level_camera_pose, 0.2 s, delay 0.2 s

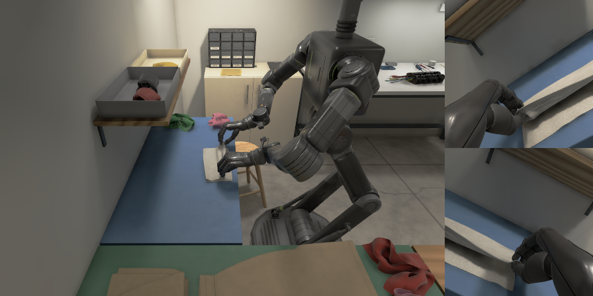R 1 699 1110, -49 84 -25, -86 -51 0, 0, tips 16 42 123, 21 55 125, 4 50 125, -13 48 122, -28 50 109. L 5 698 895, -50 86 10, 86 51 -1, 0, tips 15 -43 123, 21 -56 126, 4 -54 125, -13 -49 122, -28 -51 109. Base. Camera 1538, 0 55 84, 100 0 0
R500675527451584475414449500000t500500500i500500500m500500500r500500500l500500500 L501675474450586510586551499000t500500500i500500500m500500500r500500500l500500500 B500500500

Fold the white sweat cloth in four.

R502678527447581476416445500000t501510496i500494498m500497498 L503678474446583512584555499000t502490496i499509497m500502499
